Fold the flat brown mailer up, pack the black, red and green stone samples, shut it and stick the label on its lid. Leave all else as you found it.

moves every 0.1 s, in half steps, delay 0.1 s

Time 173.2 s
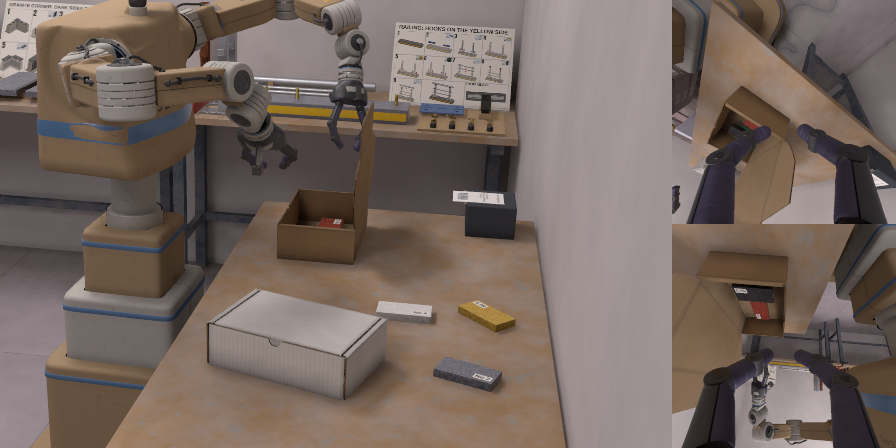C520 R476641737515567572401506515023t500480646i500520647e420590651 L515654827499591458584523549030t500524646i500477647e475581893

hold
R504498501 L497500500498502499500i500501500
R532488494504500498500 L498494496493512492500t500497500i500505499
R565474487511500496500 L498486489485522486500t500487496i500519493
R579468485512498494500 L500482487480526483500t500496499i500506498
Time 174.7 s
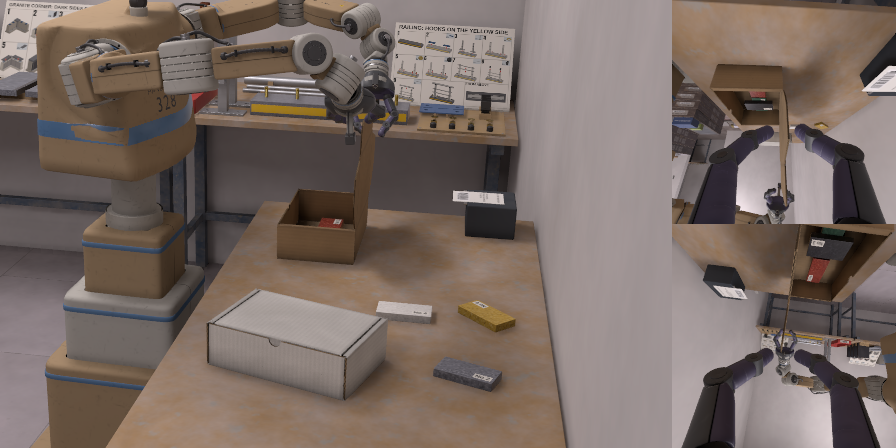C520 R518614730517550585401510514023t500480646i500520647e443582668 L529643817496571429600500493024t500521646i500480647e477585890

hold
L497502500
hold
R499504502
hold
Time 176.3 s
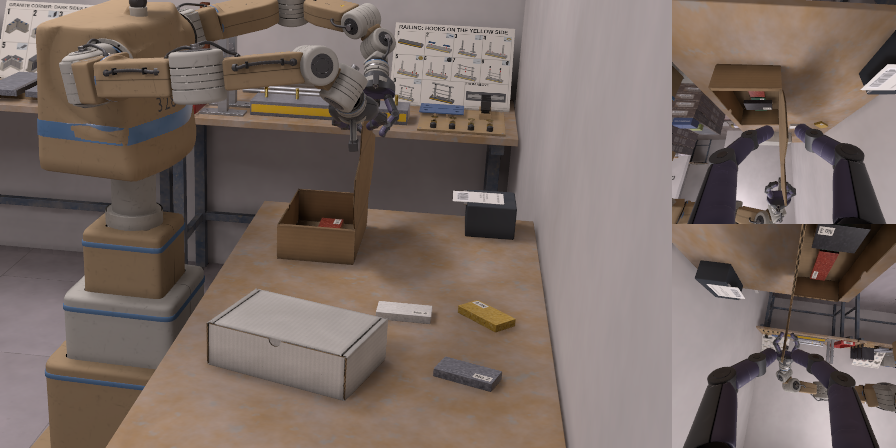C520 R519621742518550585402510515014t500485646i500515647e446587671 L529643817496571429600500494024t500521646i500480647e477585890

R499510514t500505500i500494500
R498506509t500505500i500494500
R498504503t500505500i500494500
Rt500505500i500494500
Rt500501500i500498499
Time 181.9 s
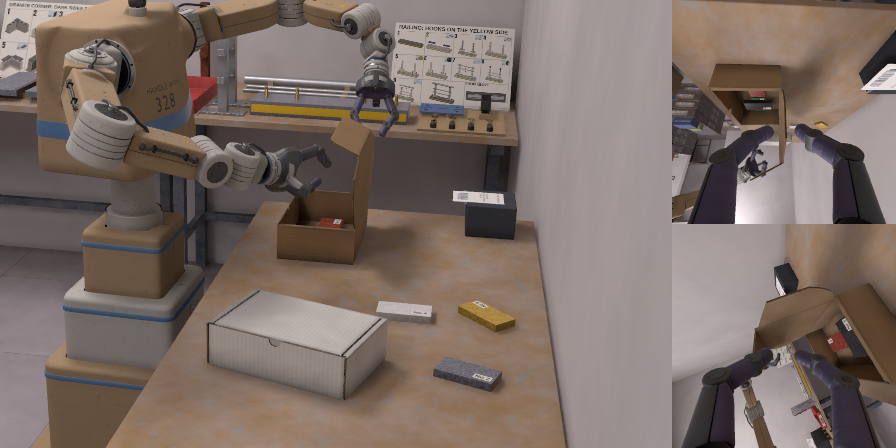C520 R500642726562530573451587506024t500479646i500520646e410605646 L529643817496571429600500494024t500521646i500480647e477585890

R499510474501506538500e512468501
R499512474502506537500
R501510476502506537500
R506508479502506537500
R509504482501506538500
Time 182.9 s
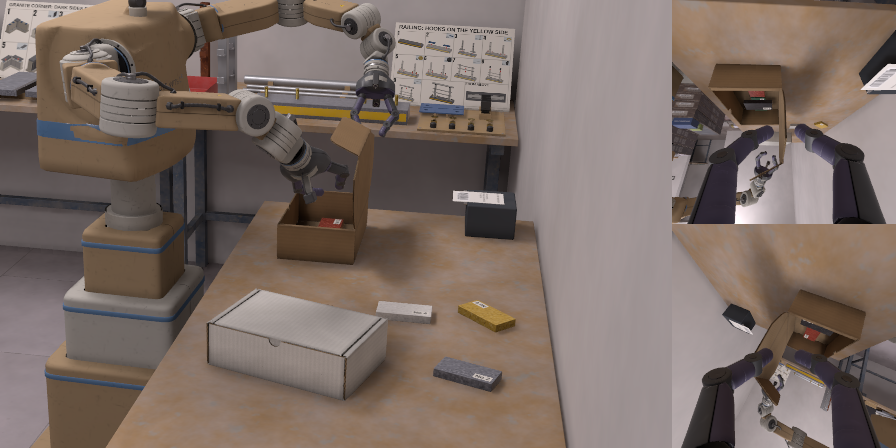C520 R505645715536563569407534517024t500479646i500520646e426594653 L529643817496571429600500494024t500521646i500480647e477585890

R533492503499506537500
R535492504501506536500
R530492503502506534500
R518496503500504520500
hold
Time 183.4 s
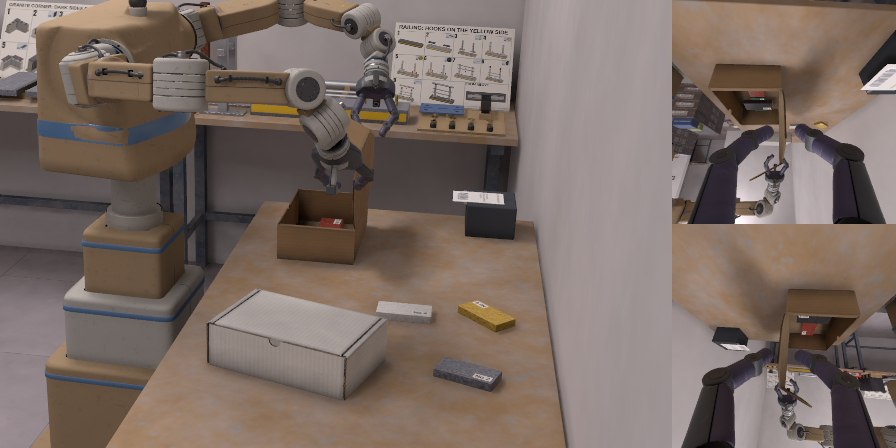C520 R514643716517570569403501523024t500479646i500520646e443587668 L529643817496571429600500494024t500521646i500480647e477585890

hold
R496502499500502500500
hold
R497502500500500500500
hold
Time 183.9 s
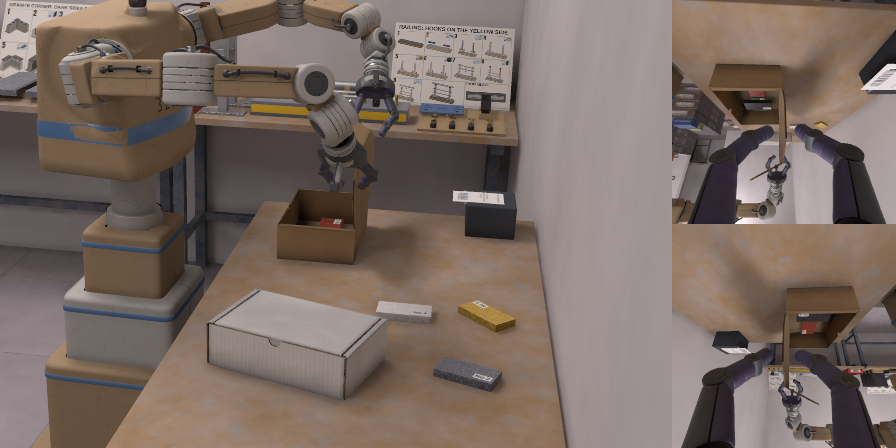C520 R514643716517571569403500524024t500479646i500520646e443587668 L529643817496571429600500494024t500521646i500480647e477585890

hold
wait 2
R494502501
R494500501
hold
hold
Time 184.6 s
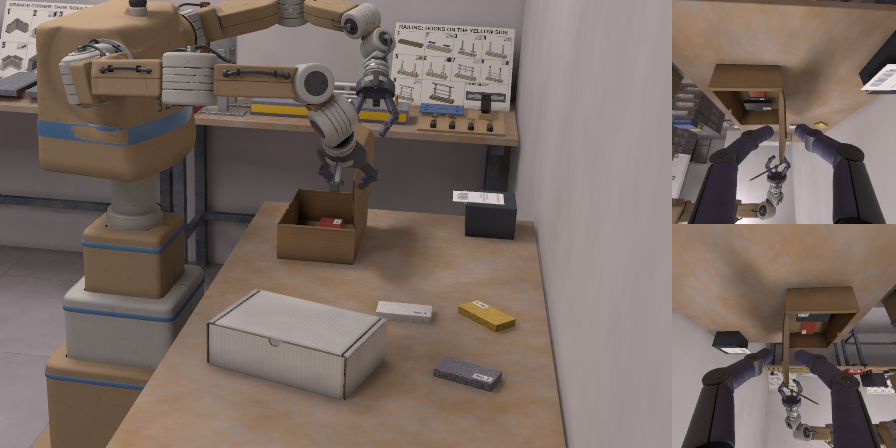C520 R514643716517571569403500524024t500479646i500520646e443587668 L529643817496571429600500494024t500521646i500480647e477585890

hold
R499516514 L495516486
R501530528 L493530472
R503536532 L494534465
R503534530t500504500i500496500 L494532468t500494500i500505500
R502528527 L493528472500498500500
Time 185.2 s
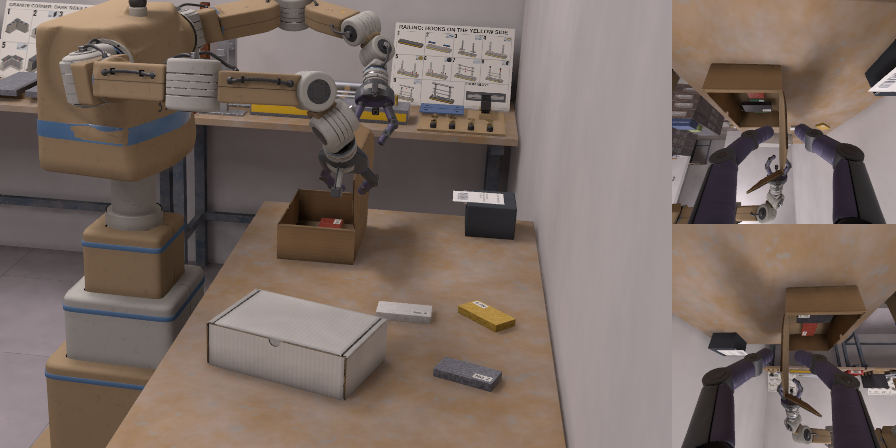C520 R515648721516571569403500523024t500479646i500520646e445591669 L529648812496571429600500494023t500521646i500480647e479589887

R500522523t500504500i500496500 L494522478t500494500i500505500
R500516517t500504500i500496500 L495516486t500494500i500505500
R500512510t500504500i500496500 L497512490t500494500i500505500
R498508506t500504500i500496500 L498508493t500494500i500505500
R496506505t500504500i500496500 L496506495t500494500i500506500
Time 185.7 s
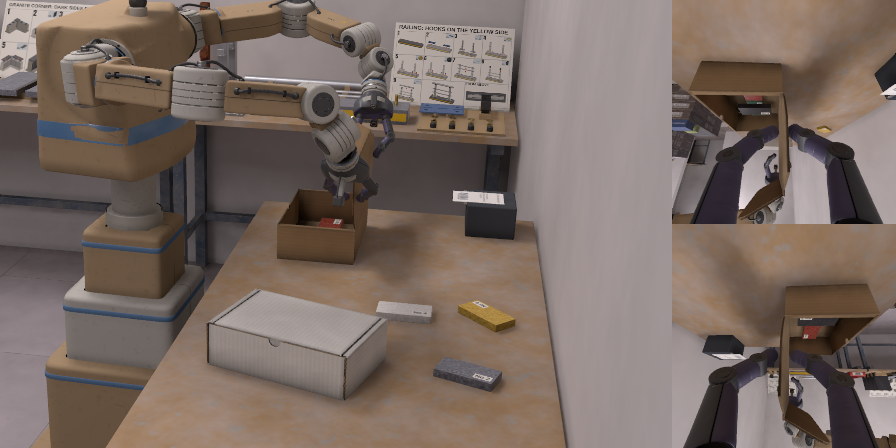C520 R516653726517571569403500524011t500486646i500514646e447594671 L528653807496571429600500495005t500510646i500488647e481591885

Rt500504500i500496500 Li500505500
R497502500t500504500i500496500 Lt500500499i500503500
Rt500504500i500496500 Lt500493496i500509495
R496502499500502500500t500504500i500496500 L497502500500498500500t500487493i500518490
R490504503500514500500t500499500i500499500 L493502500500486500500t500482491i500523487
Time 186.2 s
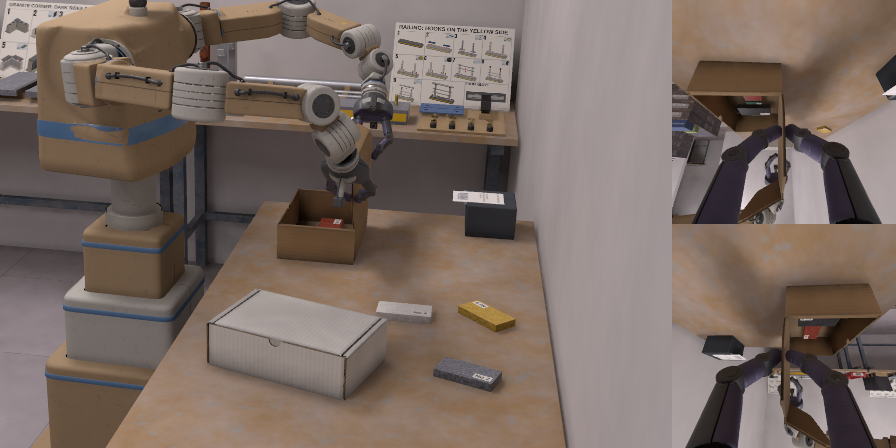C520 R516653726517571569403500524001t500491646i500509647e447594670 L528653807496571429600500495000t500507646i500492647e481591885

R486504505500528500500t500505497i500491496e471504463 L487502500500470500500
R484502505500536500500t500512494i500483491 L484500501500462500500t500484492
R485500504500538500500t500517492i500478488 L484500501500462500500
R486500502501538498500t500516492i500480489 L486500499498464499500e483496530
R486498505501536498500i500479489 L486500499498464499500e486492522
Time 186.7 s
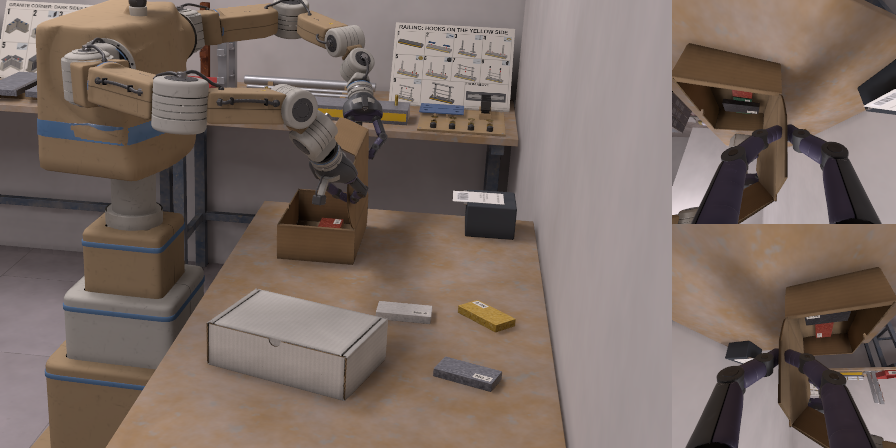C520 R514654727533571562412500547000t500492646i500506646e439597662 L526654807514571431598500520000t500506646i500492646e476594894

R484500508500536500500 L482502497500464500500
R482500511500536500500 L479502494500464500500
R481500515500536500500 L478502493500464500500
R481500518501538498500 L476502489500462500500
R481502521501536498500 L476502485500462500500
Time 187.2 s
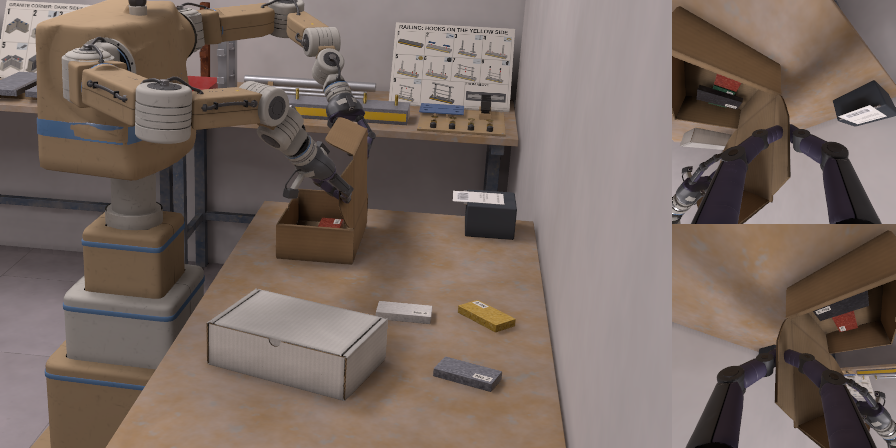C520 R510654728553571547434500575000t500492646i500506645e434599658 L522653806537571440585500553000t500507646i500493646e473594898

R481502528500536500500 L475504481500462500500
R481502535499538502500 L472504474500464500500e534466435
R481502538500538500500e561466559 L470502470500464500500
R488502536500536500500e567454574 L477504470502464501500
R495502534500536500500e569448590 L486502469502462501500
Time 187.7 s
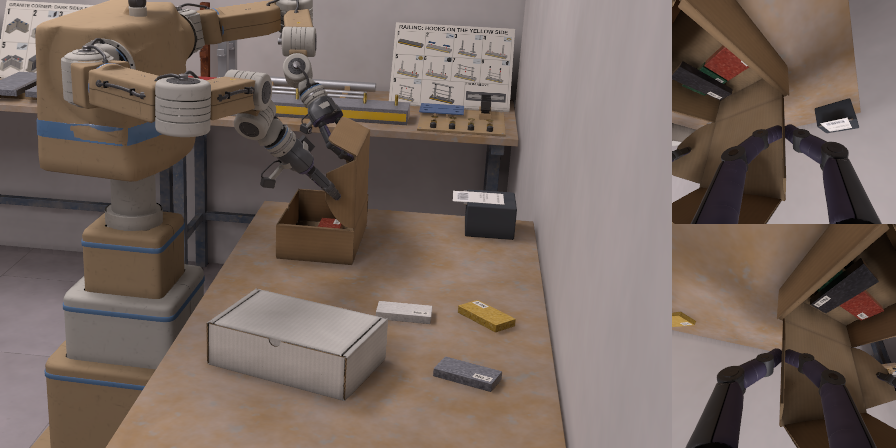C520 R505654736567571524467499594000t500492645i500506646e446595670 L515653801557571458559501581000t500506646i500493646e483587879

R500502533499536502500e565436610 L490502470502462501500
R503500535497536500500e554426627 L494502465501462498500e503438357
R506500535497538500500e542424637 L498502463501462498500e481428353
R511500536498538499500e524432637 L501502463503462500500e467436362
R513502532498538499500e509442630 L503502467503462500500e458450380
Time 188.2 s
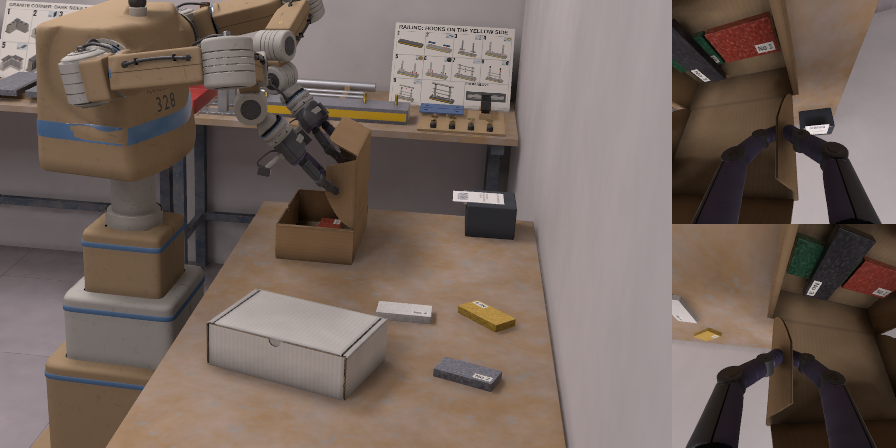C520 R507654744571571500501499600000t500492645i500507646e459579702 L514654792568571479528501596000t500506646i500492646e482573842

R512500527499534502500t500512494i500484491e496452608 L506502472503466500500t500488494i500518491e455462403
R504500515499510502500t500504498i500494497e489458547 L502502487500490500500t500496498i500507497e471466463
R498500503500484500500t500499500i500501500e485462486 L499502502500514500500t500501500i500499500e493472522
R492502491499470502500t500498500i500503500 L495502514502530501500t500503500i500498499
R486502482499464502500t500497500i500504500 L493504522502536501500t500504500i500496499
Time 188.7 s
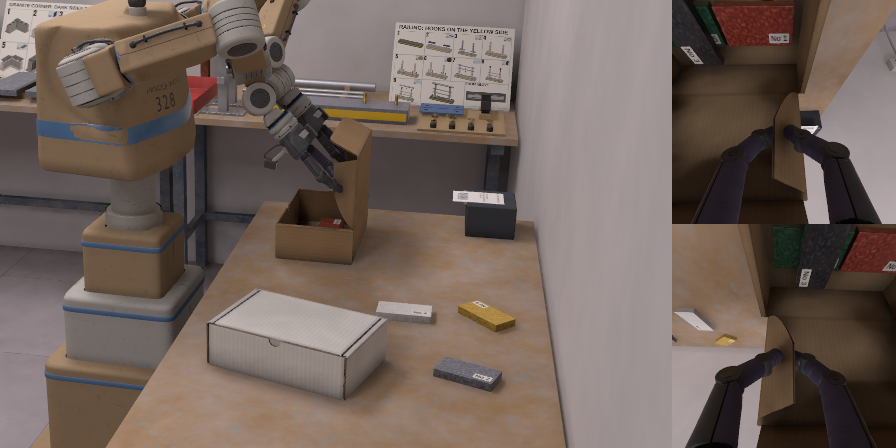C520 R508654747571571493511499599003t500489646i500509647e458571710 L515654789569571487518501598002t500508646i500489647e478567835

R484502478498464499500t500489500i500513499 L493504525500536500500t500514500i500488499
R485502476500464500500t500492500i500507500 L492502527500536500500t500509500i500494500
R487500475499464502500t500484499i500513500 L493498530500536500500t500517499i500488500
R487496475500464500500t500486499i500508500e451510390 L494498531500536500500t500514499i500493500
R487496475500464500500t500491500e443512396 L494496531500536500500t500507500i500494500
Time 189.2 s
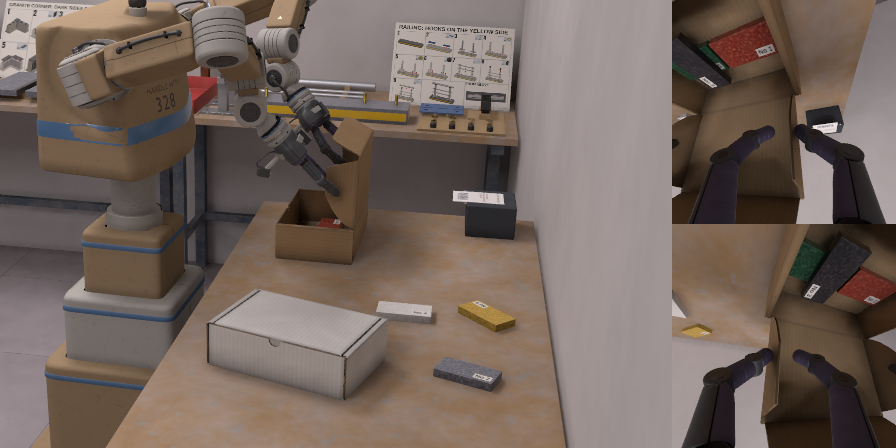C520 R505653742569571513481500598025t500477646i500519647e452574688 L513653795562571467547500588025t500522646i500481647e481569858

R486494472500464500500t500499501i500505500 L494494531500536500500i500495500
R483494470500464500500t500503501 L493492532500536500500t500498501e465516609
R481490465500464500500 L491490536500536500500
R476488462500462500500 L487488540500538500500e453524595
R475486466500466500500 L485488539500534500500e453528585
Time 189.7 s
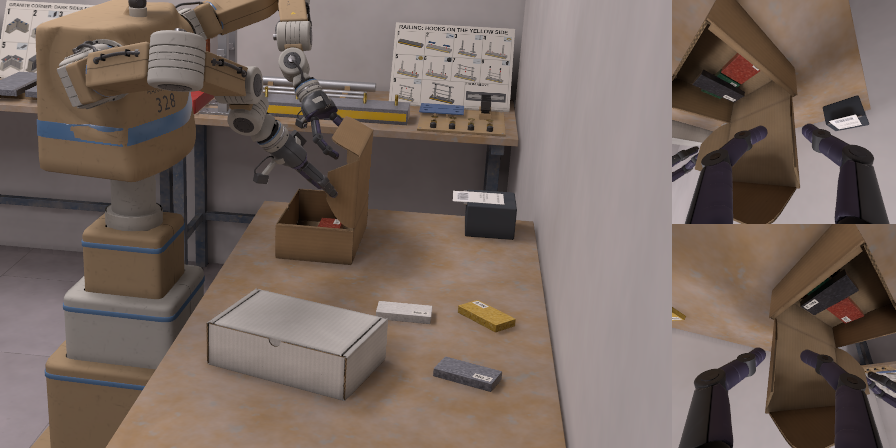C520 R500650733560571538447500585040t500471646i500527647e432581660 L511650804546571447575500566040t500529646i500472647e473578894

R485492481500480500500 L491494526498520499500
R493500492500492500500 L497500510500508500500
hold
hold
hold
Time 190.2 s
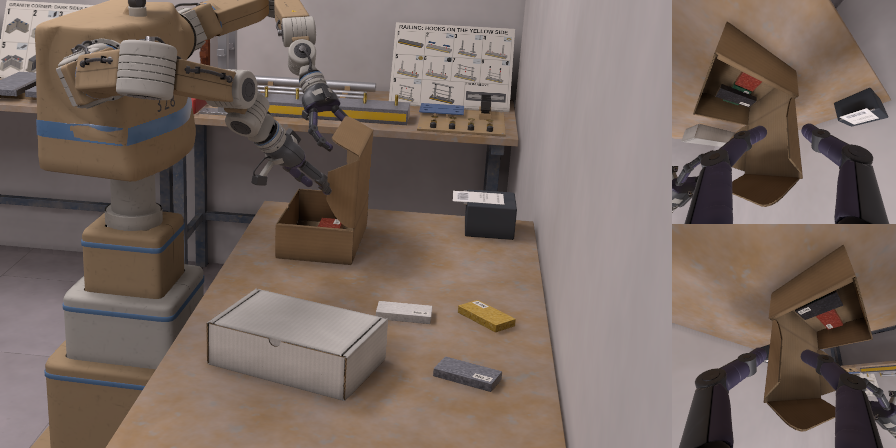C520 R498649730554571545436500577040t500471646i500528647e428582656 L510649808539571441583501555040t500529646i500472647e469581900

hold
R502500497495486494500t500499500i500502500 L505500504503512492500t500501500i500498500
R509500492488472489500 L511500506505526486500
R511500488487468488500 L515500506506532485500
R511500486488466486500 L515500506509532484500
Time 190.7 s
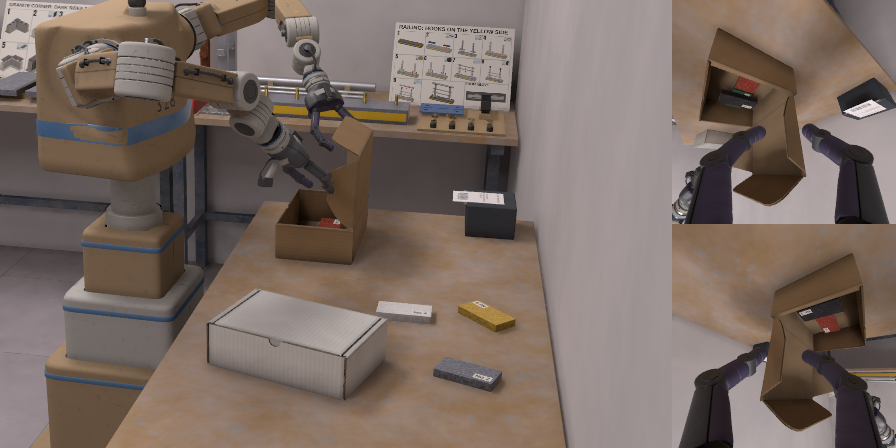C520 R499648728551571549425509565042t500470646i500529647e427582655 L512648809535570438591492542042t500530646i500471647e468583902

R510498487488468486500 L515498506508530486500
R510498487485468486500 L516498505506530485500
R511498488485468486500e507480510 L515500506506532485500
R512500491487466488500t500496500i500503500 L514500505506532485500t500504500i500497500
R516500495488466489500 L515498504506530485500
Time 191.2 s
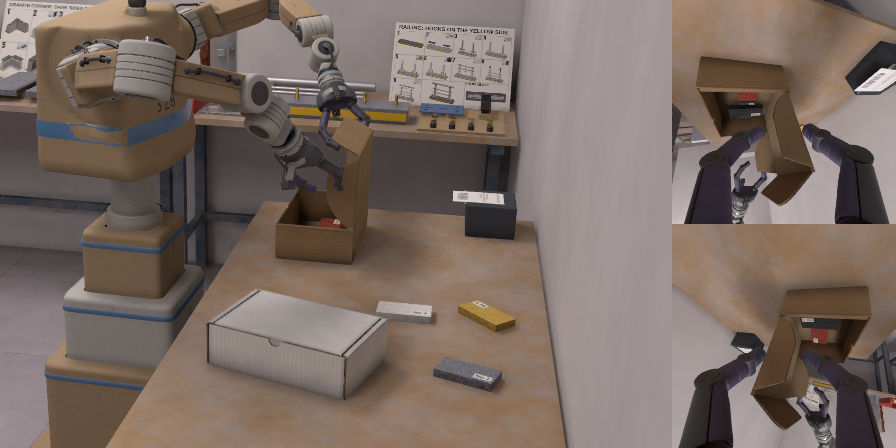C520 R502648725543571555411526537044t500470646i500530647e428581656 L516648811525570434597477512044t500531646i500470647e468583902

R522502497490466490500i500503500 L517500500508530486500
R527502501490466490500 L519502495507532488500
R528500503489466492500 L522502491507532490500
R528500506490466493500 L524502488507532490500e524478458
R526502509490466493500t500499500i500501500 L522502487506532489500t500501500i500499500e525480454
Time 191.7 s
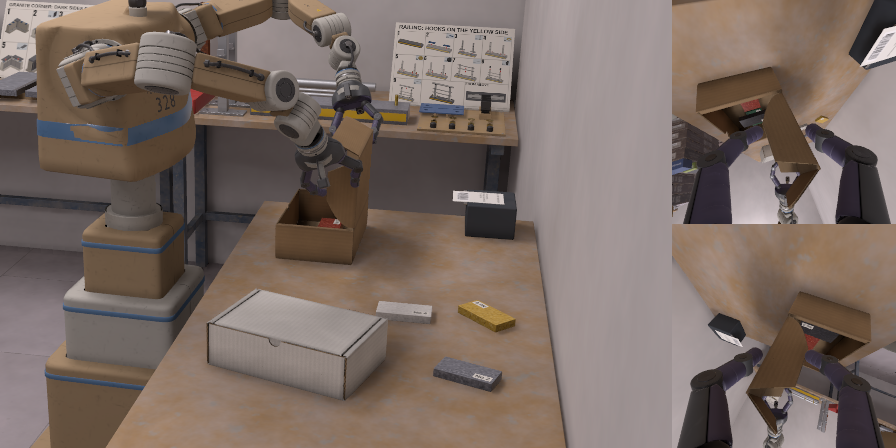C520 R510648725530574561407535503049t500467646i500533647e436579663 L522648809513573433593467482049t500533646i500468647e473580894

R520502523489464494500 L522500484506532489500
R512500537488468496500t500501500i500499500 L518500483507532490500i500499500
R506500545489474494500t500508499i500489498 L507500470509532492500
R501502546492480491500t500503500i500497500 L496502459510528493500t500499500i500501500
R494504541497492488500t500511497i500485496 L488502456509522492500t500491498i500512497
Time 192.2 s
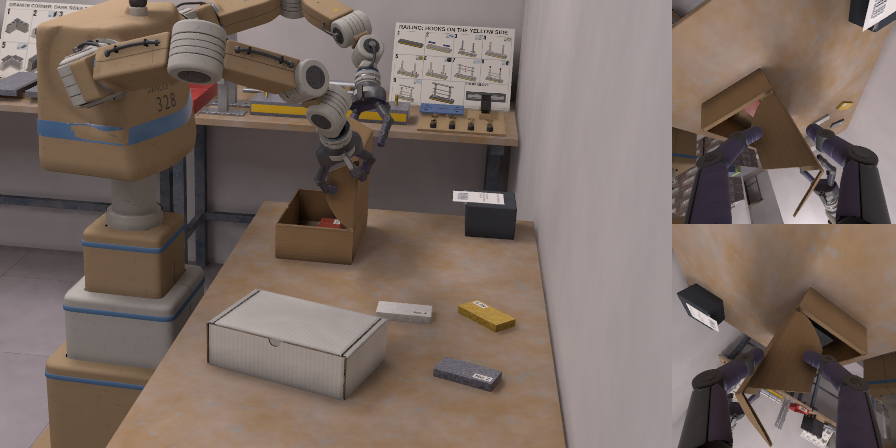C520 R513648735517578560412539474040t500471646i500527646e446576675 L525648802499577436579462452050t500534646i500467647e480577880

R487504533505502484500t500499500i500503501 L486500459504514491500t500496500i500503500
R476508522508500476500t500497501 L481502465496506489500t500488497i500516496
R466512512507496470500t500496502i500505502 L478504473490500487500t500502501i500497502
R461516508507494470500i500503501 L471510488486500479500i500496502
R462518507505492476500t500504499i500495499 L466512499482504474500t500504501i500495502
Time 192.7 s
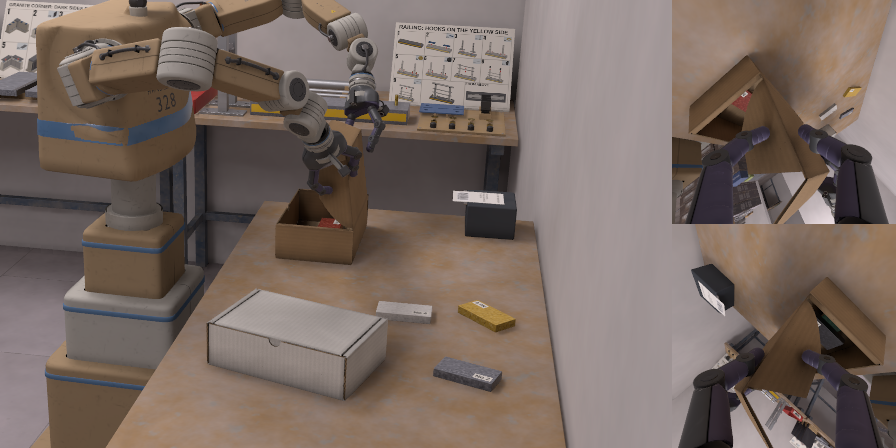C520 R508649740531571563422557475044t500469647i500529647e442579669 L521648794502576435572453449036t500527645i500474646e480577878

R460522507505492481500t500509498i500487497e474526468 L462516507482506474500i500498501
R462524507501490486500t500513496i500481495e481528475 L464518508486506479500i500499500
R464528505497486488500t500512497i500486496e488522483 L464520505492508484500e486524535
R468530503494482488500t500512497i500491498e493510492 L464522505495510486500i500502500e489528532
R470528503489480492500t500506499i500500501 L465526506498514486500
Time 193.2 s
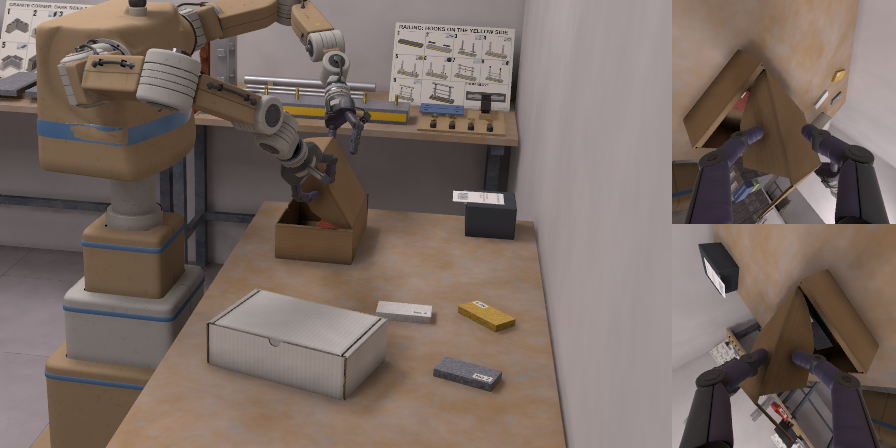C520 R498655742535565568437570466024t500476645i500516644e435587660 L511653796512565425556433451044t500529646i500468647e476586893

R475524503484480498500t500505499 L469528504501518486500i500502499
R477520507478480506500t500503500i500502501 L472526504507520488500t500495499i500510497
R481510505475484513500t500501500 L475520503515518494500
R486496495479494521500i500499500 L477514500523518500500
R490486483484508528500t500498500i500499499 L480510500526516502500
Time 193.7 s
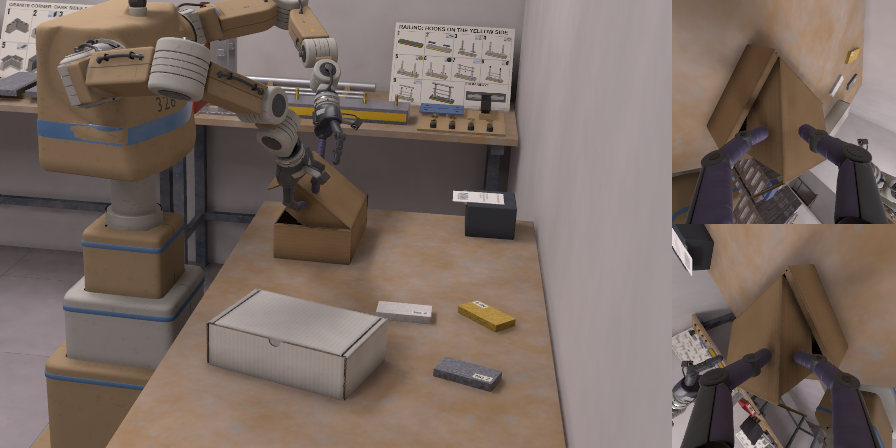C520 R493659742520579559438557445026t500477645i500519645e440581667 L504659797505572431540435436031t500524645i500476645e477585891

R490484483493518530500t500497500i500501499 L488506499517510500500i500502500
R491488488501522528500t500495500i500504500 L494504498507504500500t500502501i500497502
R492492494505524526500t500485500i500518501 Lt500502502i500496503
R494494495503526525500t500485501i500521502 Li500496502
R492496497505526524500t500488500 Lt500501501i500499501
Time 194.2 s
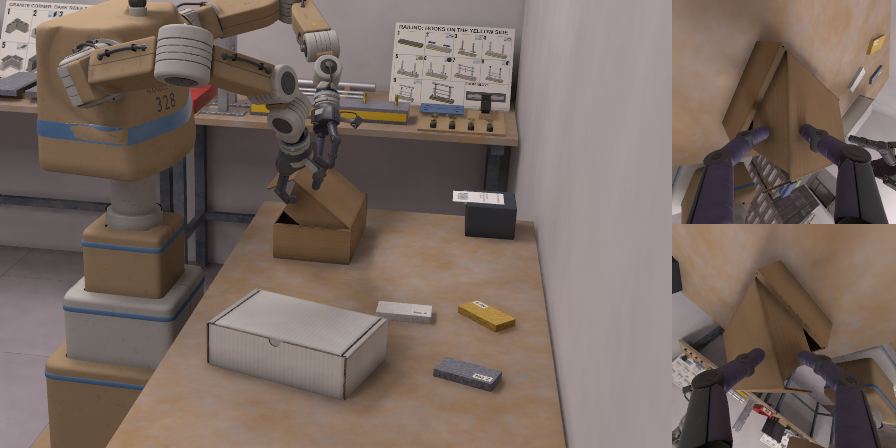C520 R491656739511583555418539458045t500466645i500528646e441578668 L503659797502577436538441429036t500527646i500474647e478582887

R491496496506526525500t500495500i500510500 Li500500499
R491494496506526525500t500498500i500504500 Li500501499
R490494497506526525500i500502500 Lt500499500
R490496497506526525500
R490496497506526525500i500501500
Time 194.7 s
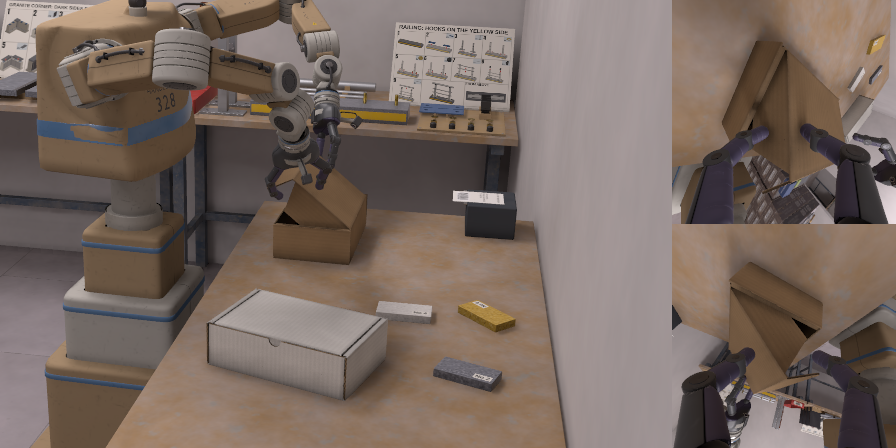C520 R489653738505581558403517485067t500458646i500541646e440579666 L503659797502577436538441429036t500527647i500474646e478582887

R491496496506526525500
R492496497505526524500e497492500 L497502500t500499499
R491496498506526525500
R490496503506524525500t500501500i500498500 Lt500498499
R495498514504520521500t500505500i500493500
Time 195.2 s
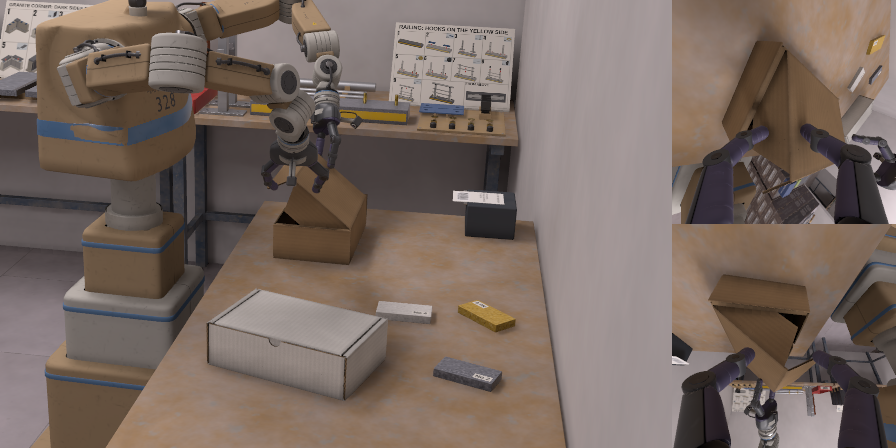C520 R487652737501579562401493510067t500458646i500542646e439581665 L503659797502577436538441429036t500527646i500474646e478582887

R497498528502514514500t500501500i500499500
R501500546502508507500
R505502559
R509504564500500500500 Lt500497500
R508508562498500499500t500504500i500496500
